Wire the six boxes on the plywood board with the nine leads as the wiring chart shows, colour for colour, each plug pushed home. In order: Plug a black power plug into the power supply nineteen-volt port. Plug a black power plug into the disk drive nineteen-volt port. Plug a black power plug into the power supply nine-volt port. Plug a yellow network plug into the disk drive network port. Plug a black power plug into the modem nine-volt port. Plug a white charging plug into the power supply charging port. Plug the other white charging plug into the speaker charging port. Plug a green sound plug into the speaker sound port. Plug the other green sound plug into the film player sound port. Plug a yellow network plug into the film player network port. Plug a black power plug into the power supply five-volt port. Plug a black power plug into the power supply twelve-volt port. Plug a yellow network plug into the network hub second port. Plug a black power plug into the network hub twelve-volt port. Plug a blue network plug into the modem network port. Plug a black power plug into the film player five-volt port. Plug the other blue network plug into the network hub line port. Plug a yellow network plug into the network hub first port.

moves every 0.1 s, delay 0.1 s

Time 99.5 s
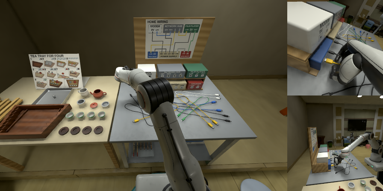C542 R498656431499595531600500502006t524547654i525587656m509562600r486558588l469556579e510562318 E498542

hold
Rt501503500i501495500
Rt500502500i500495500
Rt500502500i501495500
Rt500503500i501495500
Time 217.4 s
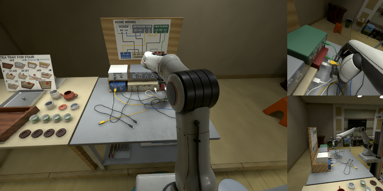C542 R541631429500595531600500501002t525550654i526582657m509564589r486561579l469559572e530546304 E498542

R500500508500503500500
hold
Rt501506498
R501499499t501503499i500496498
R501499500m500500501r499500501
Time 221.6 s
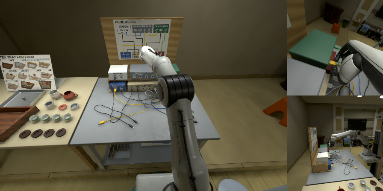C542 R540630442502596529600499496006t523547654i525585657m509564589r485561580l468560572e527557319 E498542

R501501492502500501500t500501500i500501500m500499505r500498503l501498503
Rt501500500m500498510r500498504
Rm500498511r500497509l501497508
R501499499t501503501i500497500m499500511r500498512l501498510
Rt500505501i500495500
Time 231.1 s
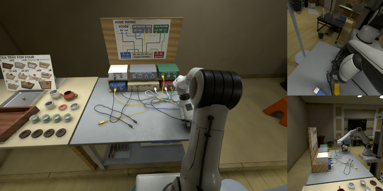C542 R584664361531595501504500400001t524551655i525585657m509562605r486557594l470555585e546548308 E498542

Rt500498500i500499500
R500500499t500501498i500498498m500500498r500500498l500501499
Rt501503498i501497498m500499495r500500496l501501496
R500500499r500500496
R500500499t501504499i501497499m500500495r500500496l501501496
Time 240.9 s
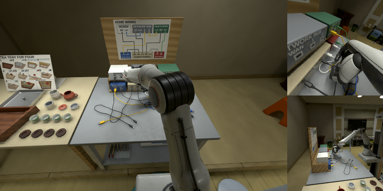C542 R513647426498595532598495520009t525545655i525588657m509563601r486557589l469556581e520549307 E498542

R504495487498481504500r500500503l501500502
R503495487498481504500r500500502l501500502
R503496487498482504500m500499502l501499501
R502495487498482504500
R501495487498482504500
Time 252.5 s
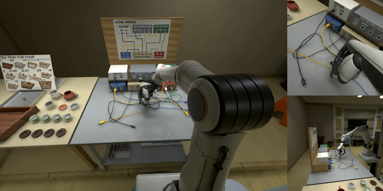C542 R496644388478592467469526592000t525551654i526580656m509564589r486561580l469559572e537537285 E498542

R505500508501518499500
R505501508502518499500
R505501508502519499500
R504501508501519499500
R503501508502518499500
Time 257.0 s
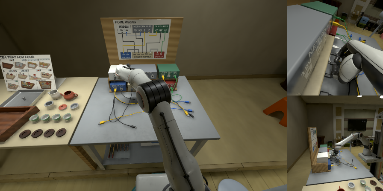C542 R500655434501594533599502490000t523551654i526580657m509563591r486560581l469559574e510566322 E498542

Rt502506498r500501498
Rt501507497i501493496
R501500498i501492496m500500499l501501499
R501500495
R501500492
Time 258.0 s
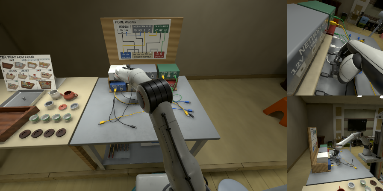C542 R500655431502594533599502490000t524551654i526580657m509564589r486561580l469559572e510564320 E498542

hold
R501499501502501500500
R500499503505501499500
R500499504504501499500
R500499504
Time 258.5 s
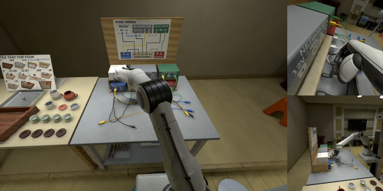C542 R500655432503593536599501489000t524551654i526580657m509563591r486560582l469559574e510564320 E498542

R501499504
R501499503
R501499503m500500501l500500501
Rt501505498i501495497l501500500
Ri501494497m500501499r500501499l500500499
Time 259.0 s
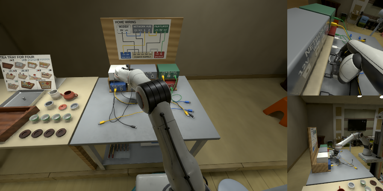C542 R500655434503593538599501489000t524551654i526580657m509563591r486560582l469559574e509565321 E498542

Rt501506498m500501498r499501498l500501498
Rt501507497i501492496
Rt502512495i502488494l501500500
Rt502514494i503486493l501500500
R501500501
R500500502m500500499r500500499
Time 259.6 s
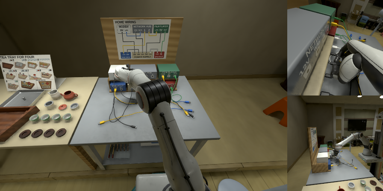C542 R500655434503593538599502489000t524552654i526579657m509564590r485561580l469559573e509566321 E498542

R500500502i502486492
R500500503
R500500504
R500501505
R500500506
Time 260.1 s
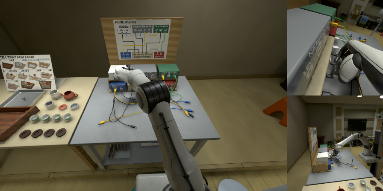C542 R499655435503593537599502488000t523553654i526580657m509564589r485561580l469559573e509567323 E498542

R500500506
R501500506
R501500507
hold
R500501506
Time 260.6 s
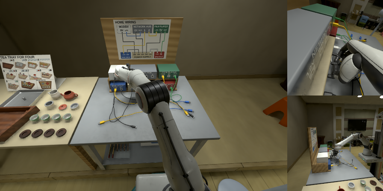C542 R499654437503593538599502488000t520553653i526580657m509564589r485561580l469559573e509568324 E498542

hold
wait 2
R502500502t504507498i502491496
R502500499t500501500i500499500
Rt500499500i500501500l500500501
R502500500500499500500t500498500i500502500l500500501
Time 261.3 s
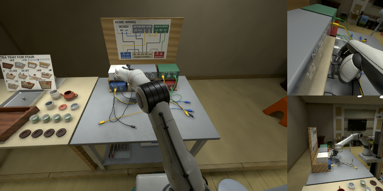C542 R500654436503592538599502488000t520553653i526581658m509564589r485561580l469559573e509567323 E498542

R502502498498497500500t500498500i500502500l501500500
R503503496496495500500t500497500i499503500l501500500
R503504495495494501500t499496500i499505500
R503504494495495501500t499496500i499505500
R503503496497497501500i499506501
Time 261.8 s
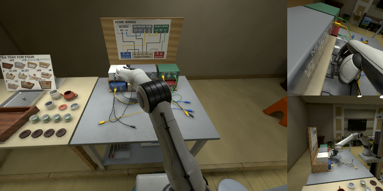C542 R500655435499594533600502496003t520549653i525583656m509564589r485561580l469559573e510565322 E498542

R502502498t500498500
Ri499505501
Rt505503502i500500501m499498517r500496514l501496512
Rt505505502i501496501
Rt504505501l501498509
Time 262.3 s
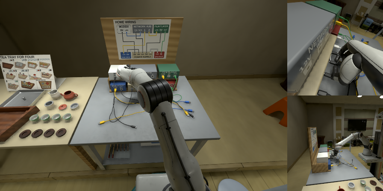C542 R500656434499595531600502497004t521548654i525585657m509561598r486557587l469556579e511565321 E498542

Rt503505500i501494500m500501503
Rt501499500i500494500
Rt502499500i500498499
Rt502503498i500497497m500500498r500501498l501500498
Rt503507497i501495496m500499495r500500496l501501496
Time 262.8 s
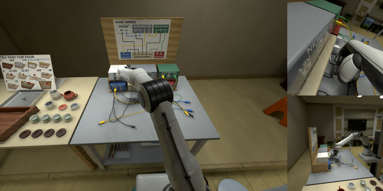C542 R500656434498595531600503497000t523550655i526580657m509562605r486557594l470555584e511564321 E498542

Rt503507497i501494497r500500496
Rt502508497i501493497m500500495r500500496l501501496
R501499500m500500495r500501496l501501497
Rr500501496l501501497
R501499500500500499500m500500496r500501496l500501497
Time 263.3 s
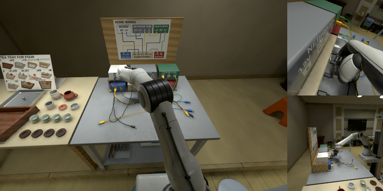C542 R500656434498595531600503498000t523551654i526579656m509562598r486557588l470557579e511564321 E498542

Rm500500496r500501496l500501497
hold
Rt503509497i502492496m500501496r500501497l500501497
R500500500502502500500t503513495i502488494r500501497
R499500499504503499500t503514494i502487493m500502498r500502498l500501498
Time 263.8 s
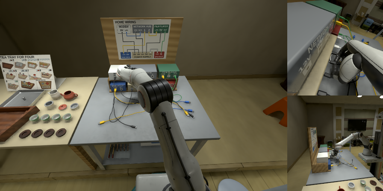C542 R500656434499595531600502498000t523551654i526579656m509562592r486558583l469559575e511565321 E498542

R499500500503503499500m500502498r499502498
R499501502i503486493
R500501503r499501499
R500500504
R500500505
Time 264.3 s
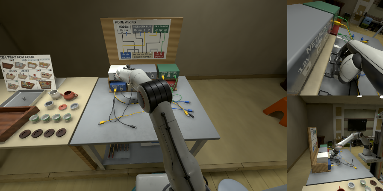C542 R500656435500594535600502494000t522553654i527580657m509564589r485560580l469560573e510565321 E498542

R499500506
R499501507
R499501508
R499501508
R500501509
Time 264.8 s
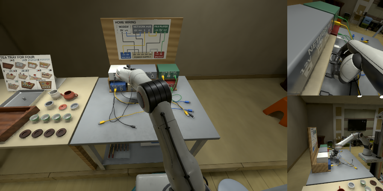C542 R499656436500594535600503494000t520554653i527580657m509564589r485561580l469560573e510566322 E498542

R500501500
hold
R500501500
hold
R500500501500500500500
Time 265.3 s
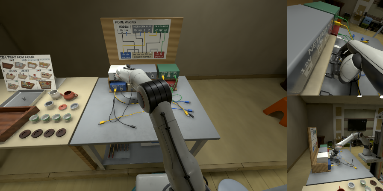C542 R500656435500594535600502494000t520554653i527580657m509564589r485561580l469560573e510565322 E498542

hold
R501499499
hold
hold
hold
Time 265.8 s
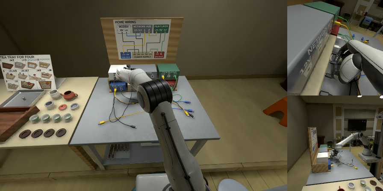C542 R500656435500594535600503494000t521553653i527580657m509564589r485561580l469560573e510565321 E498542

R501499499
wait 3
Rt503509496i501490494
R500500500t501503499i500497499
R499501501500500499500t500499500i500501500
Rt500498500
R500501500t501498500i500501499
Rt501497500i500502499
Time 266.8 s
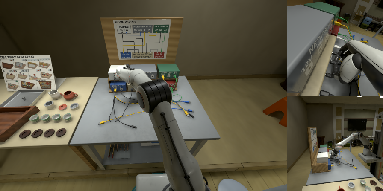C542 R499656435500594535600502494000t520552653i527582658m509564589r485561580l469560573e510565322 E498542

Rt501496500i500503499
Rt501495501i500503500
Rt502495501
Rt502495501
Rt502495502i500502501
R501501500
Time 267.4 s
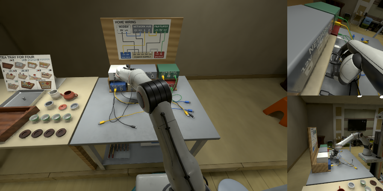C542 R499656435500594535600502495004t521549652i527584657m509564589r485561580l469560573e510565322 E498542

R501500500i500502501
hold
Ri500502501
hold
Rt500498501
Rt500496502i499505501m500499503r500499502l500499502
R500501500t502495502m500498509l501497504
Rt503495502i498505500m500497511r500498509l501497508
Rt504495502m500499510r500499506l501499505
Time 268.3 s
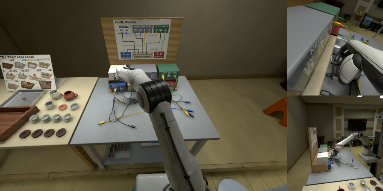C542 R499655435500594535600502495007t522546654i526587657m509562595r485559582l469557575e510565322 E498542

Ri498503500m500500507l501499503
R502503498497498500500t503497502m500500503r500500503l500500502
R503503497496496500500t501503501i500498500m499500503r500499506l501499505
R503503497497497500500t499506500i501495500
Rt497506499
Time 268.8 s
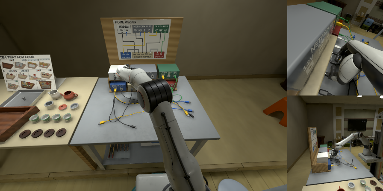C542 R499655435499595532600502498007t527545655i525587657m509561604r486558592l469556583e510565321 E498542

Ri501495500m500501501
Rt498502500i500495500
Rt499502500i500495500
Rt500503500i499500500
Rt500500499i500498499
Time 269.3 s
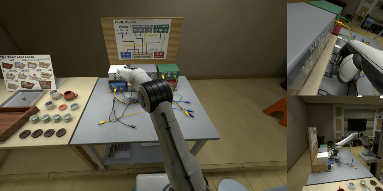C542 R499656434498595531600502498000t525550655i526581657m509562605r486557593l470556585e511565321 E498542

Rt500503498i501495497m500500498r500500498l500500498
Rt500506497i501492496m500499495r500500496l501500496
Ri501493496r500500496
Rt500507497i501493497m500500495r500500496l501501496
Rm500500495r500500496l501501496
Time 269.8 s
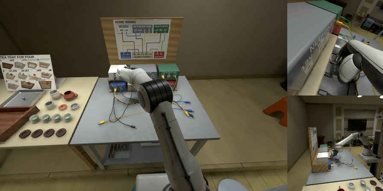C542 R499656434498595531600502498000t525551654i526579656m509561600r486557589l470556580e511565321 E498542

Rr500501496
Rm500500496r500501496l500501497
Rm500500496r500501496l500501497
hold
Rt501509497i502492496m500501496r500501497l500501497
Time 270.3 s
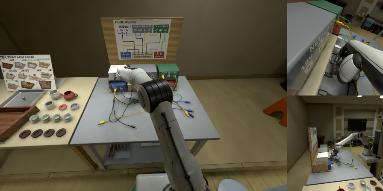C542 R500656434498595531600502498000t525551654i526579656m509561594r486558583l470558575e511565321 E498542

R501501499502497500500t501513495i502488494
R501501499503496500500t501513494i502487493m500502498r499502498l500501498
R501501500502497500500t501513494m500502498r499502498l500501499
R501500501
R501500502r500501499
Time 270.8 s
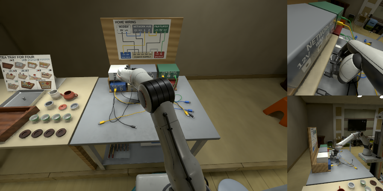C542 R500656435497594534600503502000t525552654i526579656m509564589r485560580l469559573e511563320 E498542

R500500504
R500500505
R500500505
R500501506
R500501507
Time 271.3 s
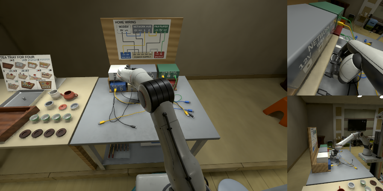C542 R499656436496594534600503502000t523552653i526579656m509564589r486561580l469559572e511563321 E498542

R500501507500499499500
R500501507
hold
R501500500500500500500
hold
